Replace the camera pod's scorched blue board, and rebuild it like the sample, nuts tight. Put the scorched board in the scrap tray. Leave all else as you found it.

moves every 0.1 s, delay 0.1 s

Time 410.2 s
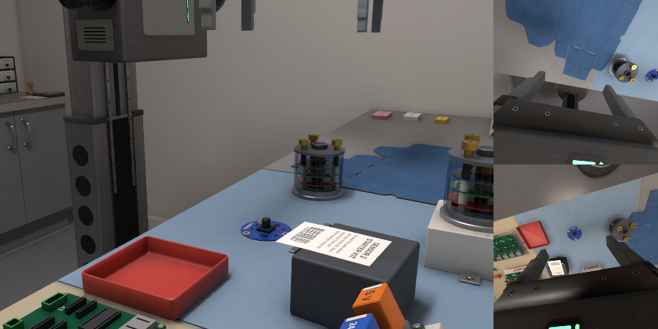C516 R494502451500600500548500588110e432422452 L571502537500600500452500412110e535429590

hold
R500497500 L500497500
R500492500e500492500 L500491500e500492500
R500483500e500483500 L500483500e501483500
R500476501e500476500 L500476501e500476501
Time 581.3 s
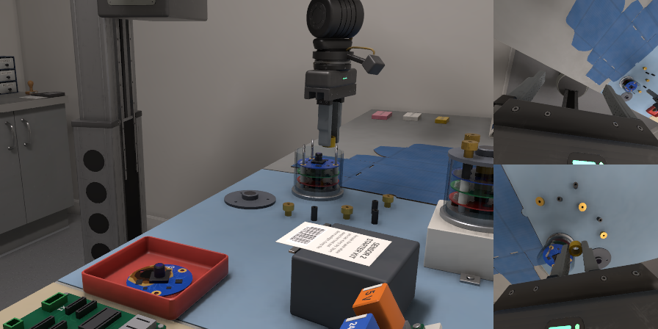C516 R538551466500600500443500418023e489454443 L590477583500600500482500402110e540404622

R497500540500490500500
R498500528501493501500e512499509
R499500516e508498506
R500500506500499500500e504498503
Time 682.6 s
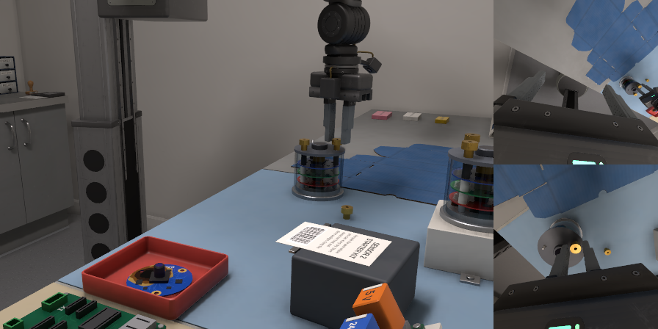C516 R545553480500600500580500440026e503447454 L590476582500600500482500402110e540404622

R500501500500436500500
R501500500500440500500
R500500501500461500500
R500500501
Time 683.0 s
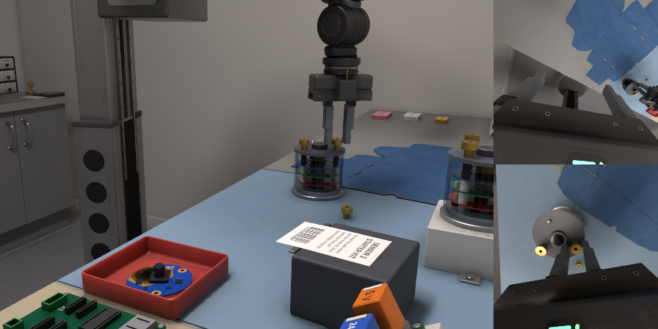C516 R545554480500600500597500523026e504446455 L590477583500600500482500402110e540404622

hold
hold
R500500500500500500488
hold
hold
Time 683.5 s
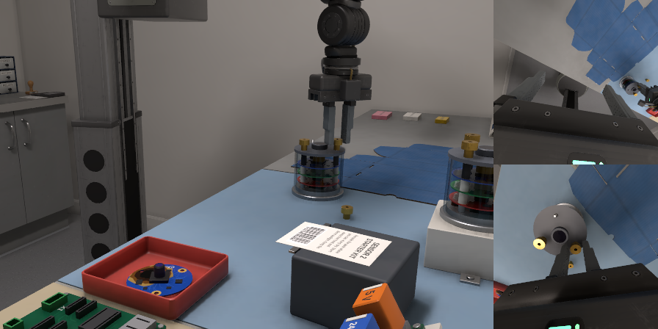C516 R545554480500600500593500536026e504445455 L590477583500600500482500402110e540404622

hold
hold
hold
R500500500500506500495
R500500500500518500500
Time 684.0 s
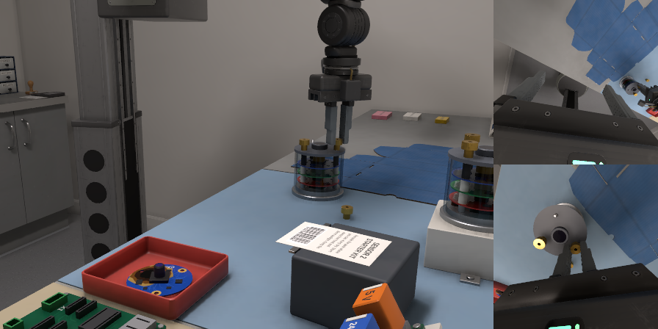C516 R545554480500600500593500536018e504445455 L590477583500600500482500402110e540404622

R500500500500533500500
R500500500500548500500
R500500500500558500500
R500500500500562500500
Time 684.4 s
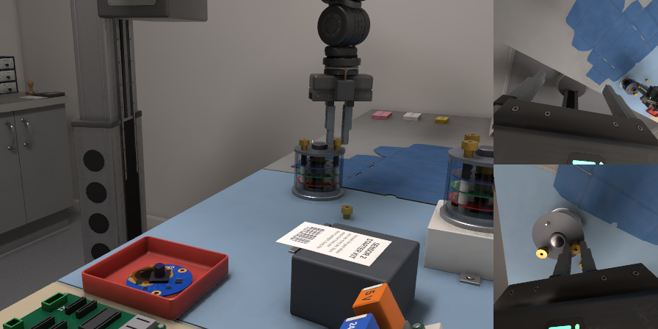C516 R545554480500600500600500494018e503448454 L590477583500600500482500402110e540404622

R500500500500562500500e495509496
R500500500500562500500
R500500500500562500500
R500500500500563500500
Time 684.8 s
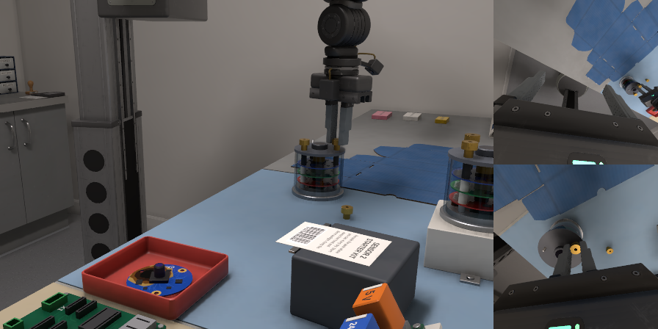C516 R545554480500600500560500420018e502452453 L590477583500600500482500402110e540404622

R500500500500562500500
R500500501500562500500e497508498
R500500501500562500500
R500500501500563500500
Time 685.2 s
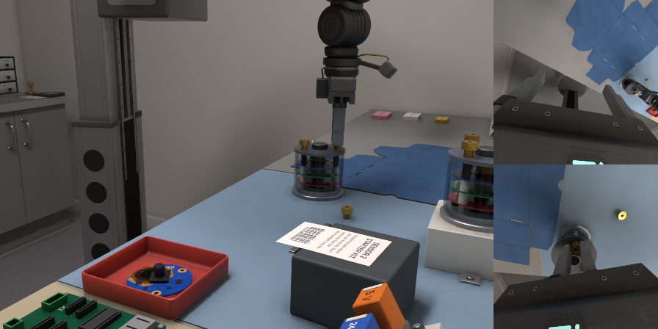C516 R545554480500600500476500403018e500456451 L590477583500600500482500402110e540404622

R500500500499563500500
R499500500499563500500e497509499
R499500500500562500500
R499500500500562500500
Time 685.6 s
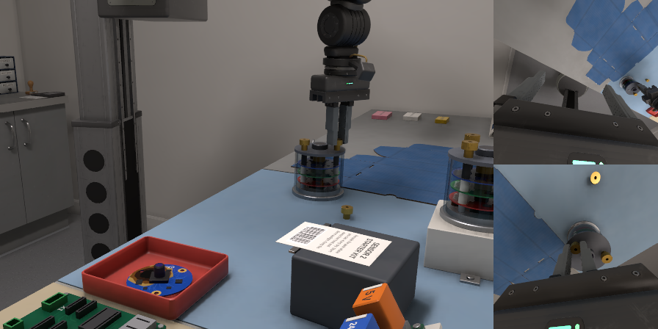C516 R545554480500600500410500457018e498460451 L590477583500600500482500402110e540404622

R500500501500562500500e501501501
R500500501500562500500e502497501
R500500501500562500500
R500500501500563500500e500500500
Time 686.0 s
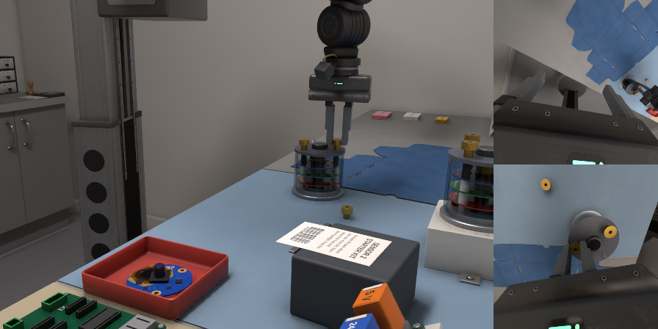C516 R545554480500600500409500542018e498461451 L590477582500600500482500402110e540404623

R499500500500563500500
R499500500500562500500e500500500
R499500500500562500500e502498501
R499500500500563500500
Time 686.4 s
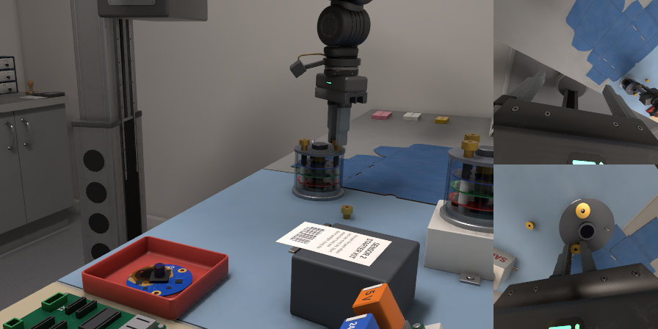C516 R545554480500600500475500597018e498462450 L590477583500600500482500402110e540404622

R500500500500550500500
R500500501500526500500
hold
hold
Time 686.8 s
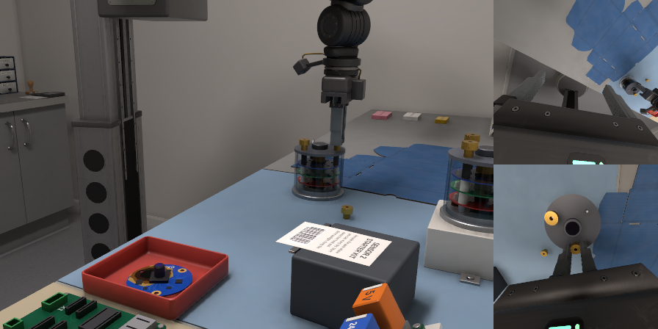C516 R545554480500600500540500592018e497463450 L590477583500600500482500402110e540404623

hold
R499499500500494500510
R499497500500486500508
R499497500500468500500e502492500
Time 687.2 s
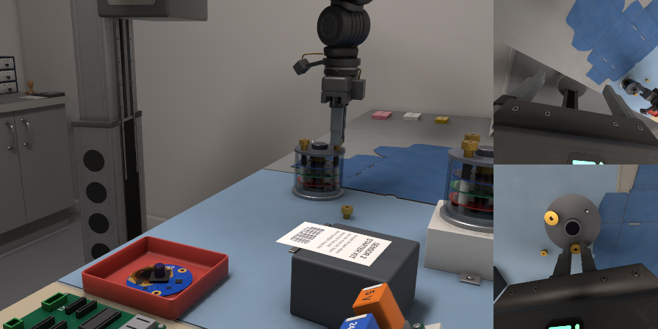C516 R545554480500600500535500594018e497463450 L590477583500600500482500402110e540404623

R500497501500451500500
R500499501500442500500
R500500500500441500500
R500500500500441500500e503489501
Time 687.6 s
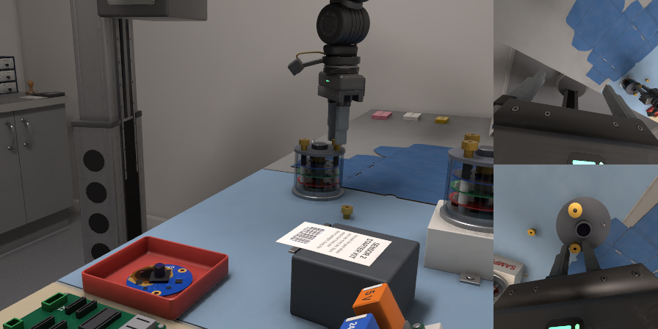C516 R545554480500600500469500595026e498460450 L590477583500600500482500402110e540404623

R500500500500441500500
R500500500500441500500
R499500500500441500500
R500499500500440500500e505490503
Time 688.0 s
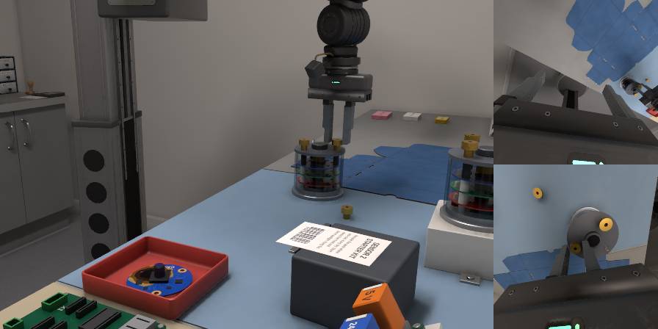C516 R545554480500600500409500541026e499457451 L590477583500600500482500402110e540404622

R500499500500441500500
R500500500500441500500
R500500500500441500500e503490503
R500500500500441500500
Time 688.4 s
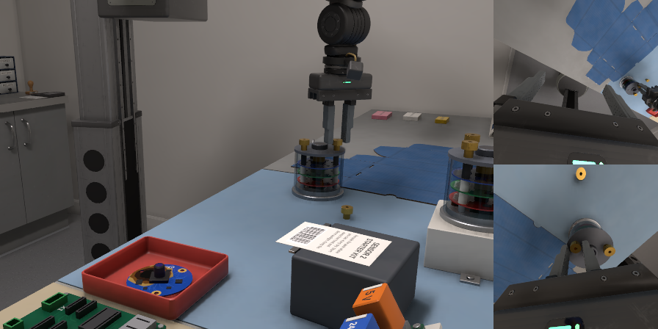C516 R544554480500600500408500460026e501453452 L590477583500600500482500402110e540404622

R500499500500440500500
R500499501500441500500e505489504
R500500500500441499500
R500500500500440500500e501496501 Le501500500
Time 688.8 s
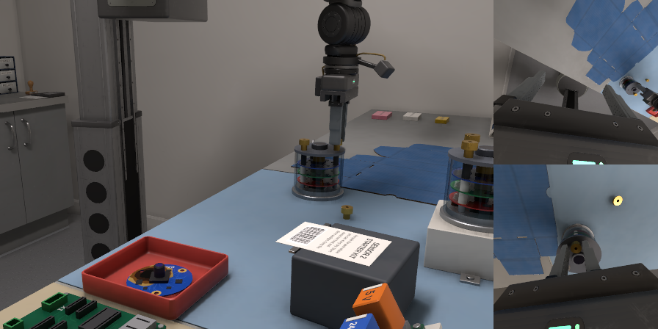C516 R545554480500600500469500405026e503449453 L590477583500600500482500402110e540404622

R499500500500441500500
R499500500500441500500e499502499
R500501500500440500500
R500501500500441500500e500503499
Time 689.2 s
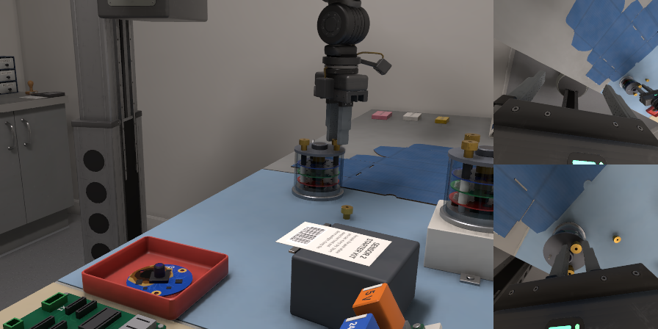C516 R545554480500600500550500413026e503447454 L590477583500600500482500402110e540404622

R500500500500445500500
R499501500500464500500
hold
hold
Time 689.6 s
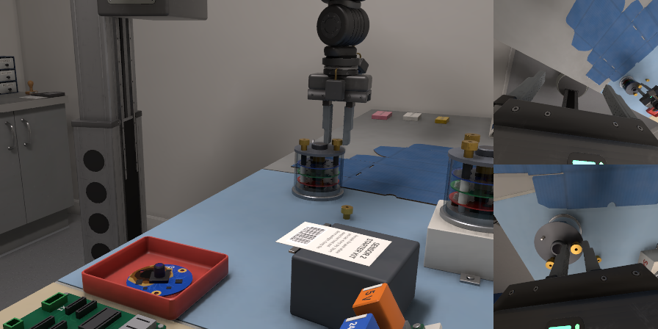C516 R544554480500600500592500460026e503447454 L590477583500600500482500402110e541404623

hold
R500500500500500500483
hold
hold
hold
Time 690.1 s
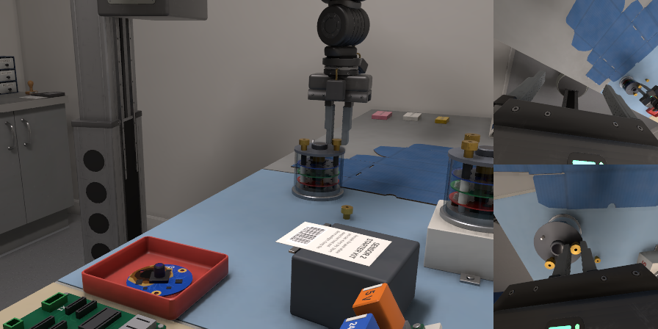C516 R545554480500600500592500460019e503447454 L590477583500600500482500402110e541404623

R500500500500507500500
R500500500500518500500
R500500500500531500500
R499500500500544500500
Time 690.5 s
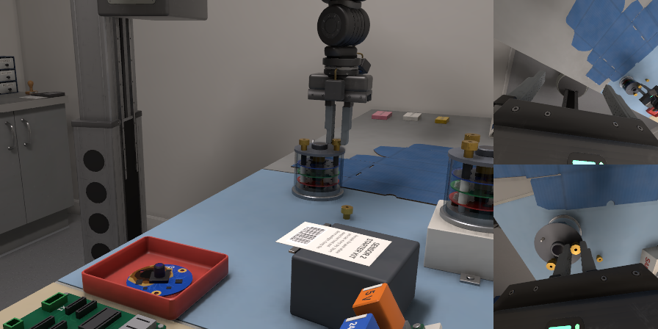C516 R545554480500600500587500450018e503448454 L590477583500600500482500402110e541404623

R499500500500552500500
R499502500500555500500
R500503501500555500500
R500504501500556500500
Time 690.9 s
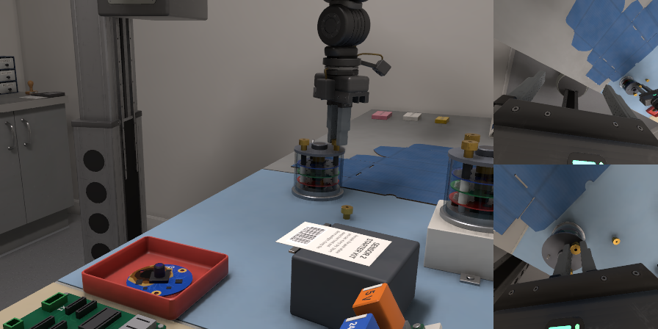C516 R545554480500600500536500407018e501452452 L590477583500600500482500402110e541404623

R499506501500556500500e498511499
R499507501500555500500e498510499
R499508501501556500500e497512498
R499508501501556500500
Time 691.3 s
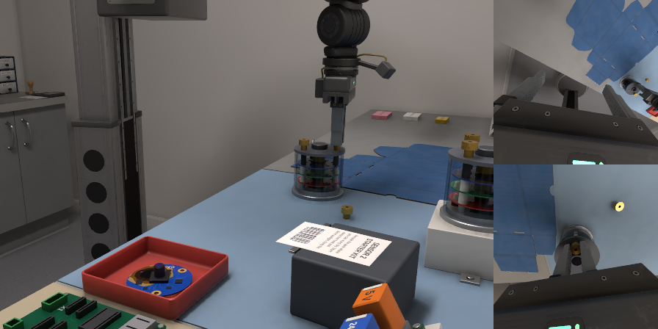C516 R545554480500600499459500409018e500455452 L589477583500600500482500402110e540404623

R499508501501556500500
R499508501501556501500
R500508501501555501500
R500508502500555501500
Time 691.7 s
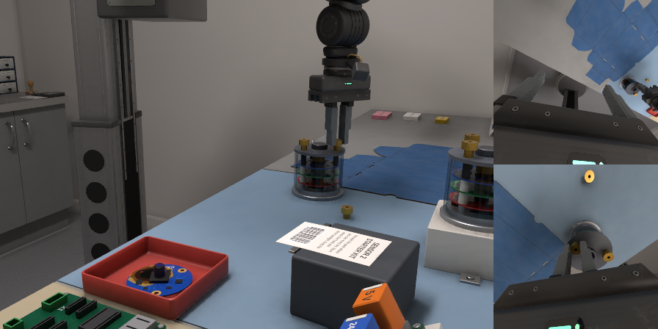C516 R545554480500600500406500465018e499460451 L589476583500600500482500402110e540404622

R500508502500553500500e499509501
R500508502501549500500
R500508502501542500500
R500508502501536500500
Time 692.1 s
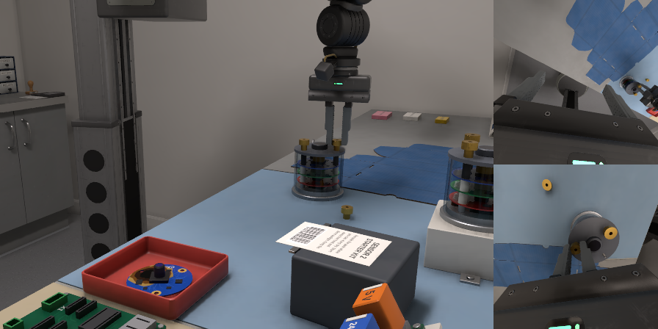C516 R545554480500600499407500538018e498462451 L589476583500600500482500402110e540404622

R500508501501525500500e501502501
R500508501501513500500e501501501
hold
hold
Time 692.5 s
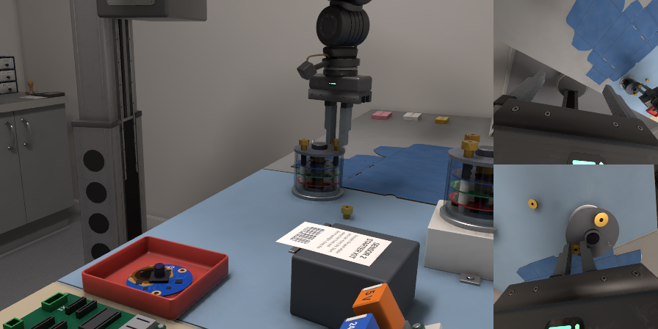C516 R544554480500600500427500568018e498463450 L589476583500600500482500402110e540404622

hold
R500503501500500501511
R500500501e502495501
R500499501e501494500
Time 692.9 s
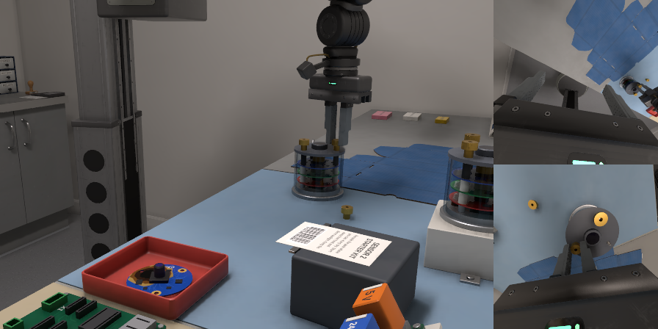C516 R544554480500600499428500569018e498463450 L589477583500600500482500402110e540404623

R501498502501500500500e501495500
R500493501e502492500
R500488500500499500500e499489498
R500488494500493499500e496489495
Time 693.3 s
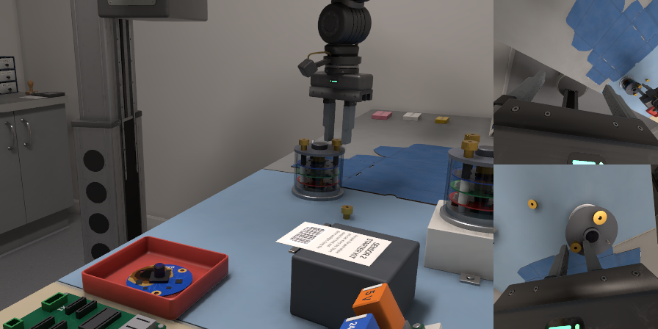C516 R545553480500600500428500569029e498460450 L590477583500600500482500402110e540404622

R500492486500484500500
R500496470500469500500
R500499456500456500500
R499504449500448500500
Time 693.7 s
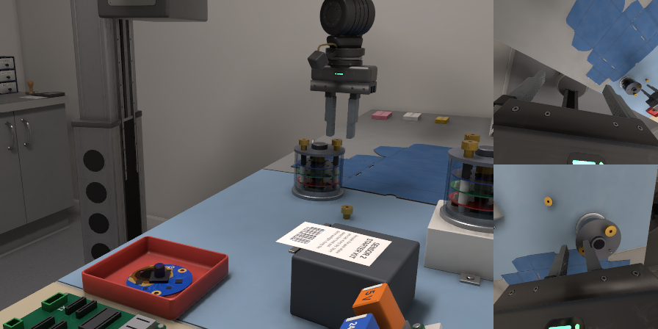C516 R545550472500600500410500544029e496456448 L590477583500600500482500402110e540404622

R500508452500445500500
R500517460500444500500
R501526470500444499500
R500535481500445499500
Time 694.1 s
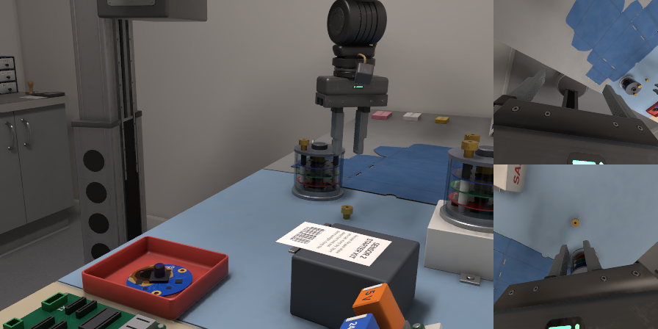C516 R544554454499600501405500469029e492455445 L590476582500600500482500402110e540404622

R500539488499448500500
R500532494499461500500
R500523498500474499500
R500511500500487499500
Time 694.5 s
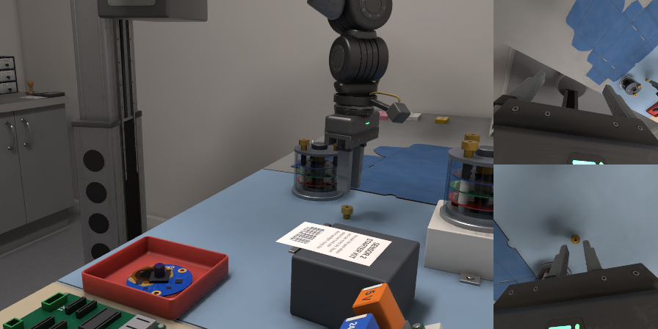C516 R545568449499600500442500418029e495461448 L590477583500600500482500402110e540404622

hold
hold
hold
R500504500
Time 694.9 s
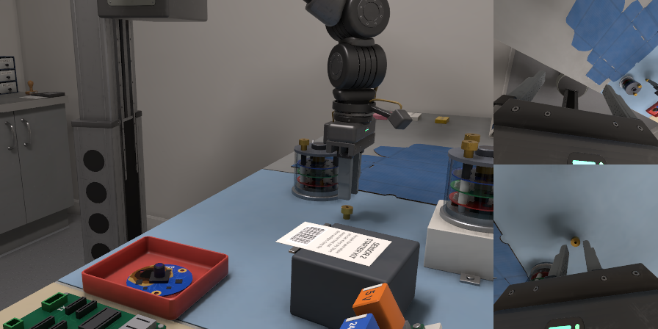C516 R544570449500600500448500414029e496463449 L590477583500600500482500402110e540404622

R500509500
R500514501
R500516501
R500515501
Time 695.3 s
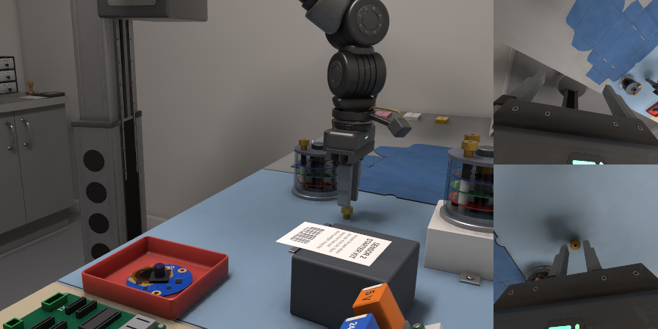C516 R544574449500600500448500414029e496465450 L590477583500600500482500402110e540404622

R499511500
R499506500
hold
hold
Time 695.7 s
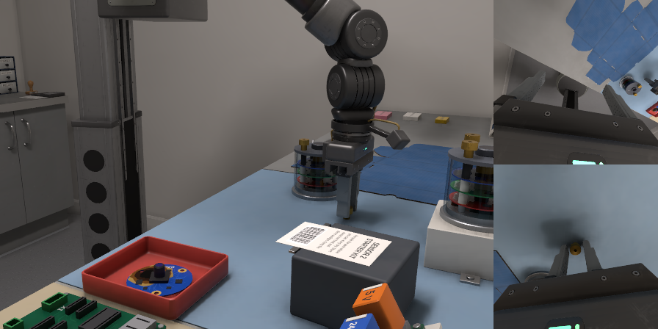C516 R544578449500600500448500415029e497468451 L590477583500600500482500402110e540404622

hold
R500499500500500500485
hold
hold
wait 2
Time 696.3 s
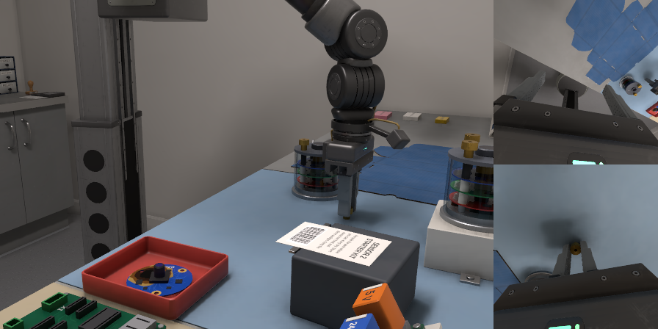C516 R544578449500600500448500414018e497468451 L590477583500600500482500402110e540404622

R500500501
R500496501500498500495
R500489501500494500500e501488498
R500477500500482500500
R500464502500466500500e494472490
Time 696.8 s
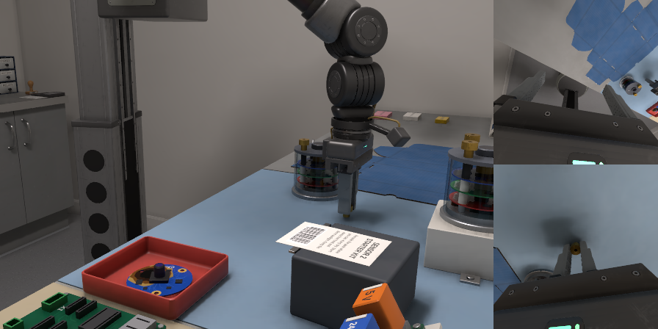C516 R544576449500600500451500413018e497466451 L590477582500600500482500402110e540404622

R498455505500453500500e493466488
R498452509500447500500e490469488
R496455514500444500500
R495463520500445501500e495475494
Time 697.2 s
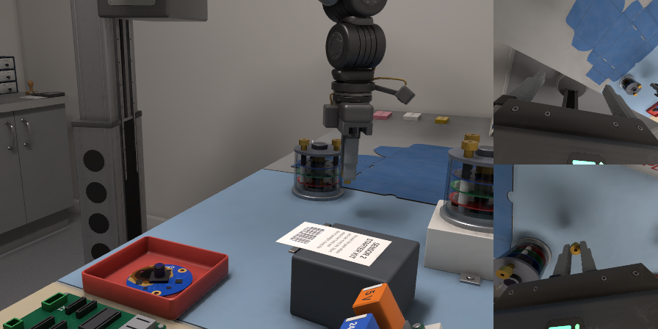C516 R544560451501600500508500400018e494454446 L590477583500600500482500402110e540404622

R493472529500444501500e498481499
R492482539500444501500
R489491547500445501500
R488496552500446500500
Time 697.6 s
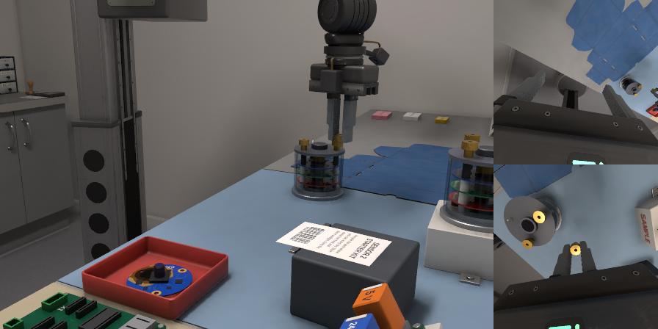C516 R541548462500600500577500436018e493445445 L590477583500600500482500402110e540404622

R487500554501447500500e513501510
R487500553501448501500
R490500544501457501500
R493500531500470500500
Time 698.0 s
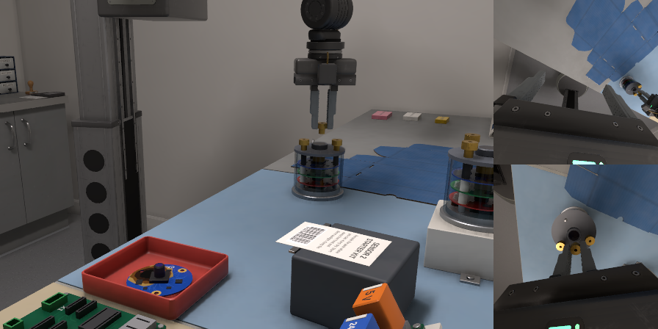C516 R536547484500600500600500507018e499444450 L590476583500600500482500402110e540404623

R496500518500482500500
R498500507
hold
hold
